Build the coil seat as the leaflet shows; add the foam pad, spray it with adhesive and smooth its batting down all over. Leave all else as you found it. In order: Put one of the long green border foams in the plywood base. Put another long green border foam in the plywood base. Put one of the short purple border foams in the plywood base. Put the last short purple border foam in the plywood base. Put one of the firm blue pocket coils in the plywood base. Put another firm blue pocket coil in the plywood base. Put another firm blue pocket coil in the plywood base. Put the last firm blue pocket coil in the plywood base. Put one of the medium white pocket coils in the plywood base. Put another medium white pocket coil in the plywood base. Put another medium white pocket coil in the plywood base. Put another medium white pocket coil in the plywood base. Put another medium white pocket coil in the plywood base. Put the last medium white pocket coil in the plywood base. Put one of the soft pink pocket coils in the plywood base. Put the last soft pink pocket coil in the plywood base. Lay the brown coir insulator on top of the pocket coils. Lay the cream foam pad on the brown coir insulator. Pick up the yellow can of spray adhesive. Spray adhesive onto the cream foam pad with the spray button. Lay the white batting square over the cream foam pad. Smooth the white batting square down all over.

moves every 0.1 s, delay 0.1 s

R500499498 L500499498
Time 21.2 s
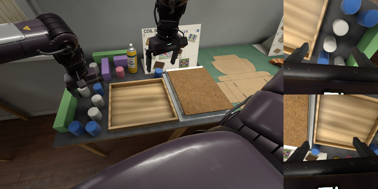C554 R519582346500600500410500457110e581501302 L439609329500600500410500457110e403523265 E475554

R500497498 L499497498
R499491499e497491502 L499491499e501493502
R499483499e497482503 L500483499e501484502
R500477498e497478502 L500477498e501479502
R500473498e496477500 L500474498e502478501
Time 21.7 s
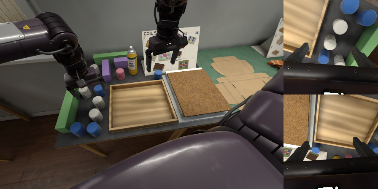C554 R519582346500600500410500457110e581501302 L439609329500600500410500457110e403523265 E475554

R500474498e496478500 L499475498e502479501
R499479498e497480502 L499479498e501481501
R499481498e497480503 L500481498e501482502
R500479499e497479502 L500479499e502480502
R500479499e497479502 L500479499e502480501
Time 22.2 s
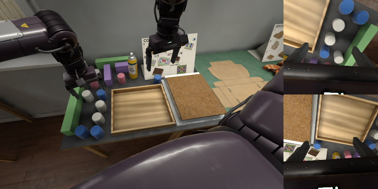C554 R519581346500600500410500457110e581500302 L439607329500600500410500457110e404522265 E475554

R500482498e497481503 L500483498e501483502
R500490497e498486504 L499490498e500488503
R499497498 L499497498
hold
hold
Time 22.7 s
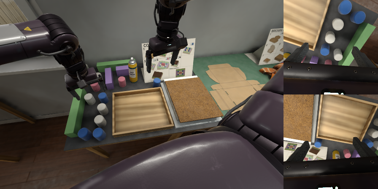C554 R519583346500600500410500457110e581501302 L439610328500600500410500457110e403523265 E475554

hold
hold
R513504503500500502500 L486509504503504497460
R527511508499500504500 L473519511505507494460
R531515510498499505500e521512494 L466526513505508494460
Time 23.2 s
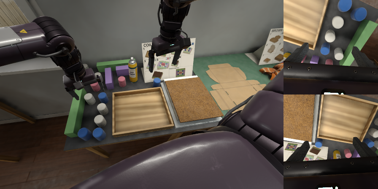C554 R525585348497600499410496457110e586504302 L433614331504600503407505462110e399526263 E475554

R533518510498499505500e519511493 L463529513506508496500
R538524507498498506500e524519494 L462531510507507498500
R541531502497497507500e525519492 L462531508508507500468
R540538496496496507500e523521492 L463532506507506502500
R535542490496494508500e523527494 L462532505507505504500
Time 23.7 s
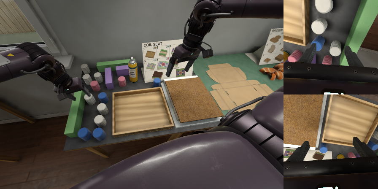C554 R546601351484598492413482453110e601515296 L412631337508599514403511477068e391536259 E475554

R527546485496491508500 L461533504507504506500
R518547481497489507500 L461532503506503507500
R509547477497488507500 L465530501505503507500e494521497
R501546474497485508500 L470526500505502507500
R492545471498481509500 L482514499503501504500
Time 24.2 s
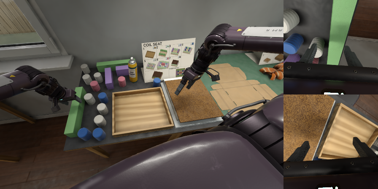C554 R554628341471594480430465437110e609530295 L393649340498597524401501484068e387546256 E475554

R485543469499479509500
R481535472501478508500
R480526477502478507500
R478520481504477506500
R477516484505475505500
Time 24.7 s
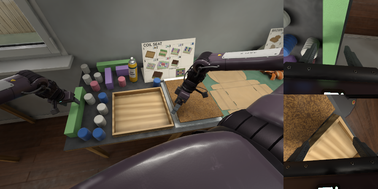C554 R544647328469590469469459414110e605538304 L391650340496597525401500485068e386546256 E475554

R479511487506475504500
R482506492508475503500
R488501499509476501500
R494497504509478499500
R497493508510480499500
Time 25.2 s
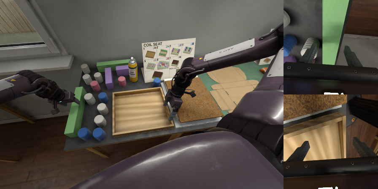C554 R536650326481593470514472405110e592530315 L391650339497597525401500484068e387546256 E475554

R501490511510482498500
R504487514510484497500
R506485516511486497500
R507484517510487497500
R509483517510489496500
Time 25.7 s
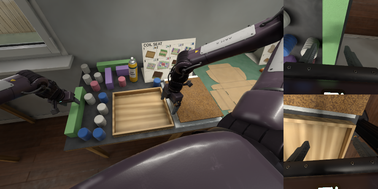C554 R538643335493599485543489410110e588522314 L391650339497597525401501484068e387546256 E475554

R509484515509492496500 L500500499
R508486512507494497500
R507487510506495497500
R506487509506496498500
R505490506504497499500
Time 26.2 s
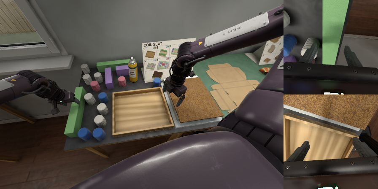C554 R542635342499600499553499415110e588516310 L391650340497597525401501484068e387546256 E475554

L500499498
hold
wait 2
R500499499
hold
R500498498 L500498497
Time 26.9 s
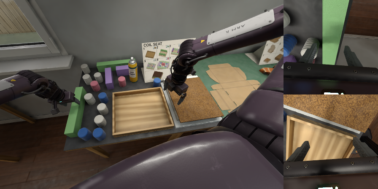C554 R542634343500600500554500416110e589515309 L391650339497597525401501484068e387546256 E475554

hold
hold
hold
L500502499
L500514499
L500526499500500501500
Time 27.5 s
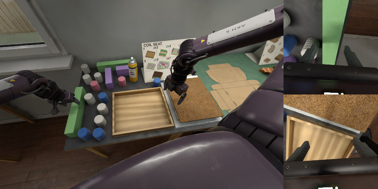C554 R542634343500600500554500416110e589515309 L391651339497597525401501484068e387548256 E475554

L500529499
L500525500
L500514499
L500503498
hold
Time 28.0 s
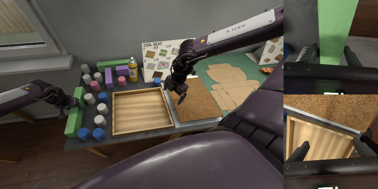C554 R542634343500600500554500416110e589515309 L391663339496597524401500484068e389554259 E475554

L500499498500500500460
L500499499500500500460
L500499499500500500460
hold
L500499498500500500470
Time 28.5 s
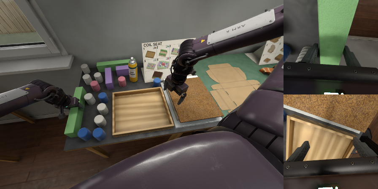C554 R542634343500600500554500416110e589515309 L391663339496597524401500484050e389554259 E475554

hold
hold
hold
hold
hold
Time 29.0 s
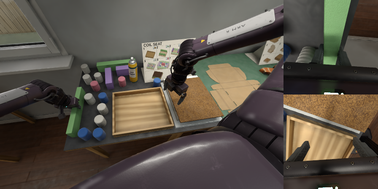C554 R542634343500600500554500416110e588515309 L391663339496597524401500485031e388554259 E475554

hold
L500500499500500500493
L500500499500500500504
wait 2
L500482499e499489500
L500464498e496478495
L501452495500501500500e493473489
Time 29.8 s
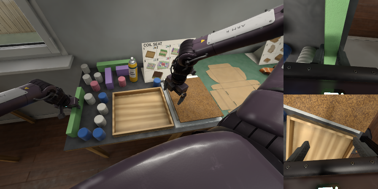C554 R542634343500600499554500416110e589515309 L392657339496597525401500485029e387549257 E475554

L505452488500502500500e492472485
L511466473500506500500
L518484458500511500500
L521495451500513500500
L523499450500514499500
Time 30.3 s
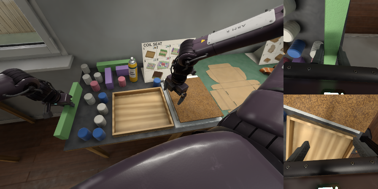C554 R542634343500600499554500416110e589515309 L398640325498597525400499497030e379539241 E475554

L530500456500516499500
L537500465499518500500
L542500478499519500500
L546500490500519500500
L548500498500518500500
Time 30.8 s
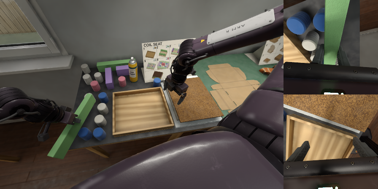C554 R542634344500600500554500416110e589515310 L417640307507597524404500530030e376539236 E475554

L549499502500518500500
L550499503500519500500
L549499503500519500500e519498534
L548500503500519499500e523498534
L548500503500519499500
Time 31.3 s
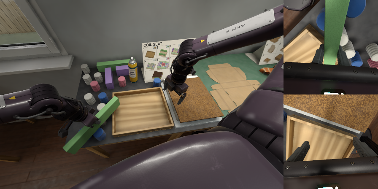C554 R542634343500600500554500416110e588515310 L445641309515597520421499562030e386539253 E475554

R500499498 L548499502500518500500
L548498502500518500500
L548499502500519500500e530500529
L548500503500519500500e533500528
L548499503501518500500e536500526
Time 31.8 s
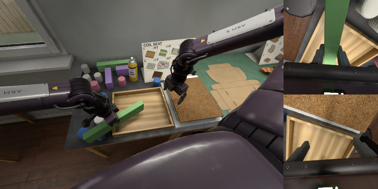C554 R542634343500600500554500416110e588515309 L472641311521597512449500586030e402539270 E475554

L547499502501518499500e537502523
L546499502500519499500e537501520
L543501502500517500500
L531509501501512500500
L518516500500507499500
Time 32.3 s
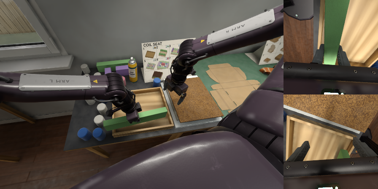C554 R542634343500600500554500416110e588515309 L497642313524597505481500598030e421540281 E475554

L506512499500503499500
hold
hold
hold
L502504500500500504500
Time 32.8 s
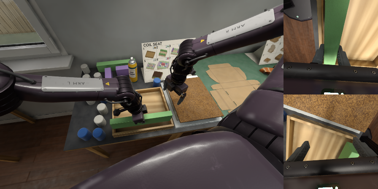C554 R542634343500600500554500416110e588515309 L500646313525597504485500599030e423543281 E475554

L504509501499500506500
L505511501499499504500
L505510500
L502510499501500498500
L499511498502500495500
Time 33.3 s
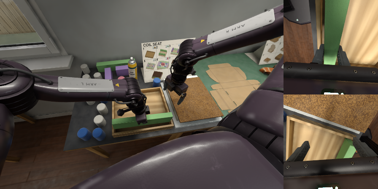C554 R542634343500600500554500416110e587515309 L502651313519598503484500599030e429546283 E475554

L498515497501500495500
L499518496
L500515496e503508502
L501511494500500500527e503506502
L500505495e501504501
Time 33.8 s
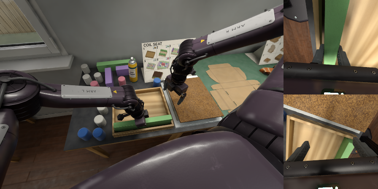C554 R542634343500600500554500416110e588515309 L502660312524597504484500599030e428552283 E475554

Le501501500
hold
hold
hold
hold
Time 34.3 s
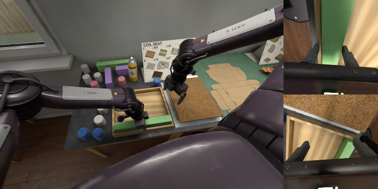C554 R542634343500600500554500416110e588515309 L502661312524597504484500599057e428552283 E475554

hold
L500482499
L500466499
L499465499
L499472498
L500484498
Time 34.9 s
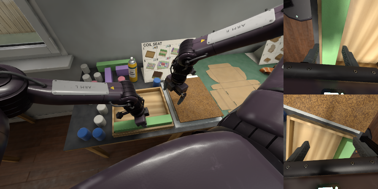C554 R542634343500600500554500416110e588515309 L502648312524597504485500599057e425544282 E475554

Le501495500
L500499499
hold
hold
hold
